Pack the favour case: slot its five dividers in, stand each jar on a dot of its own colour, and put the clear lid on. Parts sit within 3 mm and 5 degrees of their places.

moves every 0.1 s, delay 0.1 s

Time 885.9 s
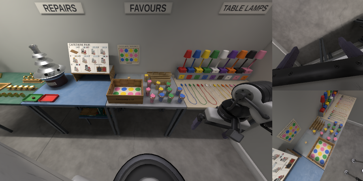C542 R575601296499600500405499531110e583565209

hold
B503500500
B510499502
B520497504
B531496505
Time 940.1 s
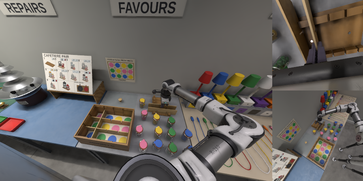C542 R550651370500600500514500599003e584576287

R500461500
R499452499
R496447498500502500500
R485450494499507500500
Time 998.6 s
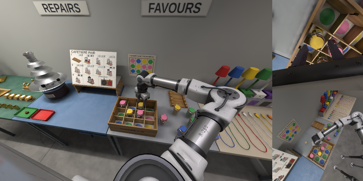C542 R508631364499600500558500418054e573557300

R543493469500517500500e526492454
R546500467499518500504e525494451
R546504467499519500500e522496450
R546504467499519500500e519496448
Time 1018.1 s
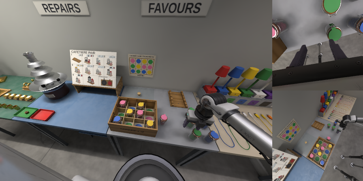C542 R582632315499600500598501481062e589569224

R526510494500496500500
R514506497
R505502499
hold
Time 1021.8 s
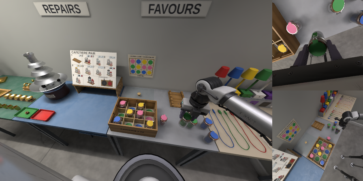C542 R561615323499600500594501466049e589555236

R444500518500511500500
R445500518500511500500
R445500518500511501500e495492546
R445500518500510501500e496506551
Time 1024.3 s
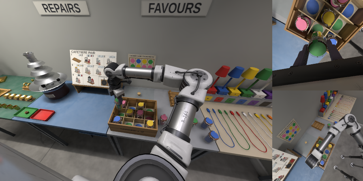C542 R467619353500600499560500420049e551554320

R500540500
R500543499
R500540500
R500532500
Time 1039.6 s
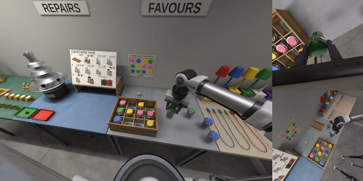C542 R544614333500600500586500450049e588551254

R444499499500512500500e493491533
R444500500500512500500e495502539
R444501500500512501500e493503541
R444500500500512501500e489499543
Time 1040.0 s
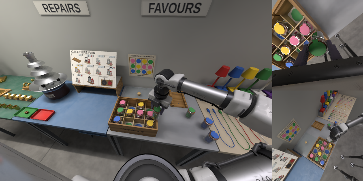C542 R522614332500600500577500436049e586550269

R444500499500512500500e486503547
R444499499500512500500e482502549
R445500500500512501500e477498548
R448501499500510501500e476503547
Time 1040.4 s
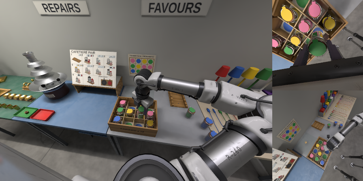C542 R499614332500600499565500424049e578549288

R453504499500508501500e476509544
R464505500e479507534
R474505500500502500500e483501523
R486503500
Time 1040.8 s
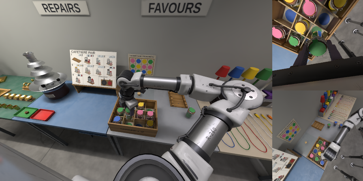C542 R484616332500600499560499420049e570551302

hold
hold
hold
R501510500
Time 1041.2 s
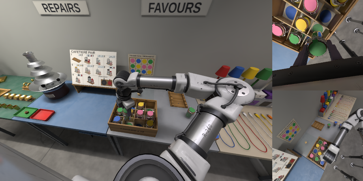C542 R483616332500600499560500420049e569551303

R501522500
R501534499
R500540500
R500542500
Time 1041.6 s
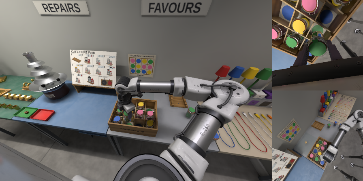C542 R483628332500600499560499420049e569556306

R500540500
R500532500
R500523500
R500515500
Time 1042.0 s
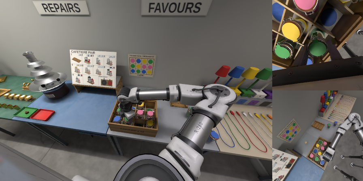C542 R483641331500600499560499420049e568562308

R500511500501500500510
R500506500501500500505
hold
hold
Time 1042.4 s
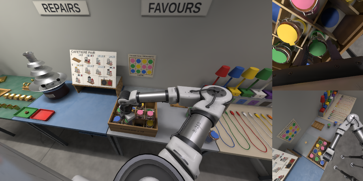C542 R483644332500600500560500420049e568563309

hold
hold
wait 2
R500489500
R501477500
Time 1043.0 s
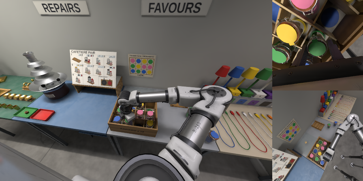C542 R483644331500600500560500420054e568563309

R504463501500499500500e504485490
R510459502499497500500
R527467505499494500500
R544482508500491500503
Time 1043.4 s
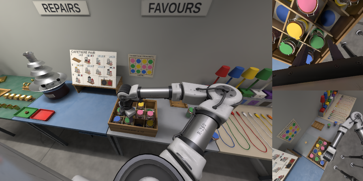C542 R485630332500600500562500421054e572557302

R555494510500489500500
R558500511500488500500
R558502511500488500500
R558503510500489499500
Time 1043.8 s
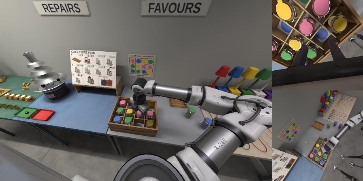C542 R507627336499600500573501432057e583559284

R557503510500489499500e516511464
R557503511500488500503e513512467
R557503511500488500500e511510469
R558502510500488500500e508508473
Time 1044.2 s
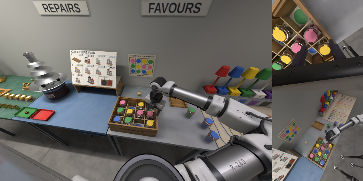C542 R530629341499600500583501444060e589564270

R557502510500488499500e506508478
R557502511500488499500
R557503511500488499500
R557502511500488500503
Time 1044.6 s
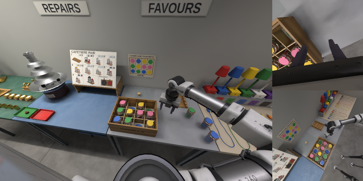C542 R553630345499600500591501458060e591567262

R557502510500488500500
R557502510500488500504
R557502511500488499500
R556503511500489499500
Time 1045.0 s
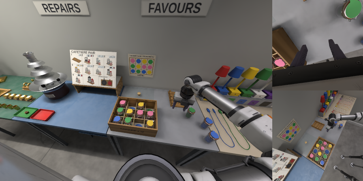C542 R576631349499600499597501474062e592569260

R553505510501490500500
R548508509501493500500
R537510507500496499500
R526510506500498499500
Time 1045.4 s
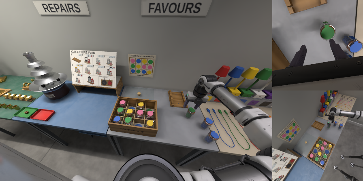C542 R596633353499600500599501485064e592572263

R513506503
R505502501
hold
hold
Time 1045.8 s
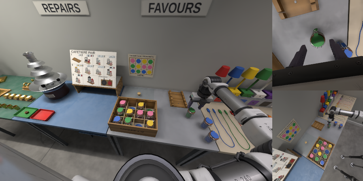C542 R601635354499600500599501487064e592573264

hold
R500507500
R500514500500501500500
R500522500
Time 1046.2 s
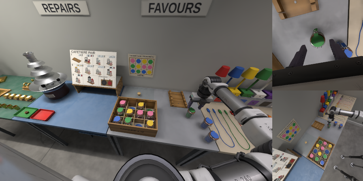C542 R601637354499600500599501487064e592574264

R500523501500501500500
R500522500
R500516500
R500509500
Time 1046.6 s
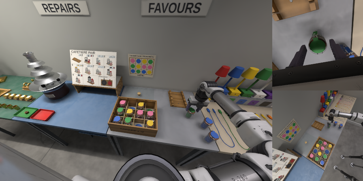C542 R601645354499600500599501485064e592578265

hold
hold
R500500500500500500475
hold
hold
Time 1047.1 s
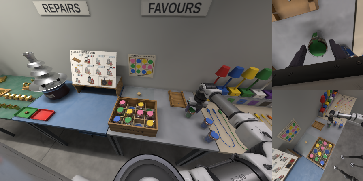C542 R601647354499600500599501485063e592578265

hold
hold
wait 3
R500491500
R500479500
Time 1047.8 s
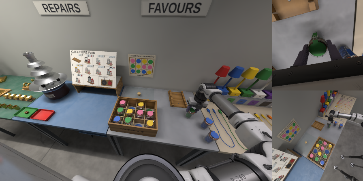C542 R601647354499600500599501485049e592578265

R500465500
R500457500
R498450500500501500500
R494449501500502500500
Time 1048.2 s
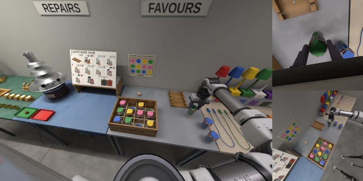C542 R601633354499600500599501485050e591570264

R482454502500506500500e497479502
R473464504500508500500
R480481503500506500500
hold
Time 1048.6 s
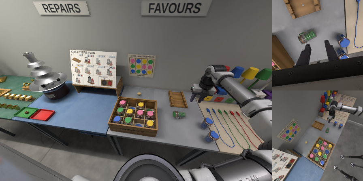C542 R594616355500600500597500478039e590563265

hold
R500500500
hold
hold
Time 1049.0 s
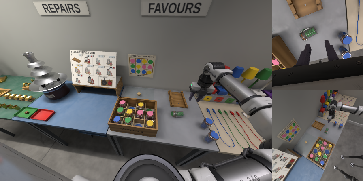C542 R593615355500600500597500477039e590563265

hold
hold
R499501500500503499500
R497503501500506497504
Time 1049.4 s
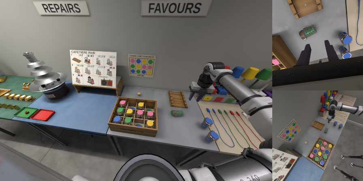C542 R593615355500600500597500476039e590563265

R495505501501510496500
R493506501501513495507
R493506501501516494500
R491507501501517492507
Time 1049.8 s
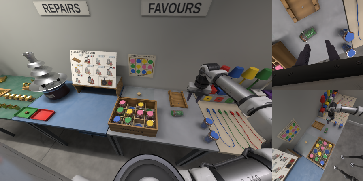C542 R591618356507600501591494459046e590561265

R491508502502518492500
R491508502503518492503
R491508501504519493500
R490508501504519493503
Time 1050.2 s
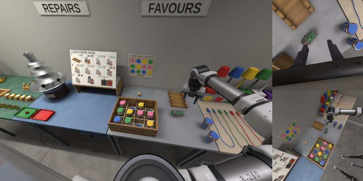C542 R587621356518598501577487438053e589559266

R491507501504518492500
R491507502504518492504
R491507502505518492500
R490508502506518493503
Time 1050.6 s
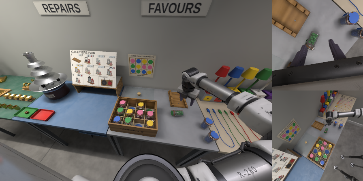C542 R583624357529596501557484419060e588557269

R491508501507517493500
R491508501507517493503
R491508501507517492500
R491509502507517492503
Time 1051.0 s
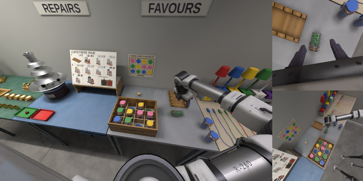C542 R580627357539592502535487407066e587556272

R491511502508517491500
R492514502508516491503
R493518501509515490500
R495523501509513488500
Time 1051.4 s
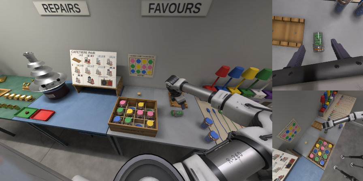C542 R577633358551586502512495401072e585558278

R498534501507509486500
R503544501504506485500
R509546500502503486500
R513540500501501489500
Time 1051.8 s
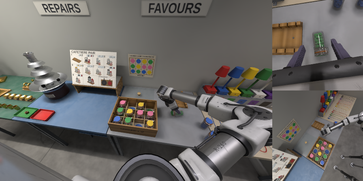C542 R577648358567575502502501400072e583566288

R516530500500500494500
R516522501
R516517501
R515514500
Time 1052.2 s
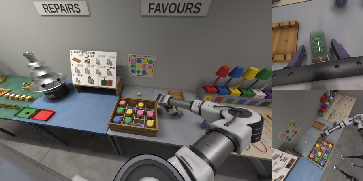C542 R584658359571571502502501400072e583572290

R509509500
hold
R500500500
R500499500500500500468
hold
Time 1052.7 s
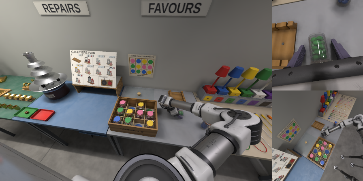C542 R586661358570571502502501400072e583573289

R500500500
hold
hold
hold
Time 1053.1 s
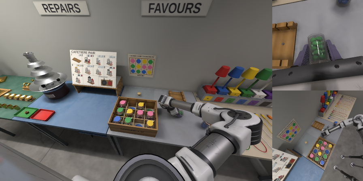C542 R586661358571571502502501400046e583573289

hold
hold
R500500500500500500490
hold
hold
R499500499
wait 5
R500490500500500502500
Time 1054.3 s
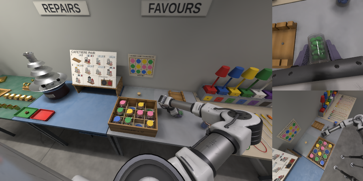C542 R586661358571571502502501400046e583573289

R500481500500500505500
R500477500500500510500
R498481500500500515500
R497486500500500519500
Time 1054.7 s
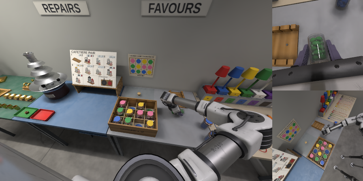C542 R585653358561579502501501400046e585568283

R497489500499499520500
R496493500499499520500
R496495500500500521500
R495497499500500521500
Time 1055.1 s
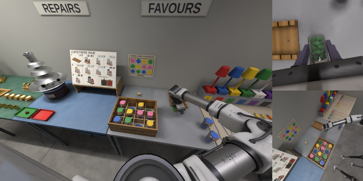C542 R584650358537593501502500400046e589569275

R495497499500500521500
R494498499499500520500
R494499499499500520500
R494499499499500520500
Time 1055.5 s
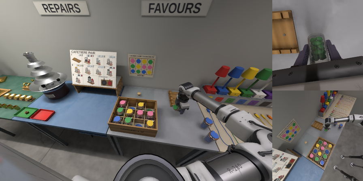C542 R582649358509600500502500400046e590574270

R494499498500500521500
R495499498500500521500
R495500499500500521500
R494501499499500520500
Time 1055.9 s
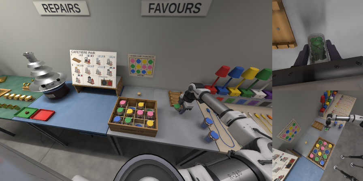C542 R579649357480598500502500400046e591581267

R494502499499500520500
R495502499499500521500
R496504500500500521500
R496508500500500520500
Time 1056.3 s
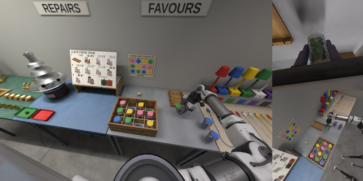C542 R577650357453588499502500400046e590590268

R497512500500500518500
R498514499499500516500
R499515500500500512500
R499514500500500507500
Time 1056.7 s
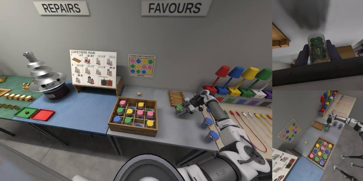C542 R576655357435576499502500400046e588598272

R500513500
R500508500
hold
hold
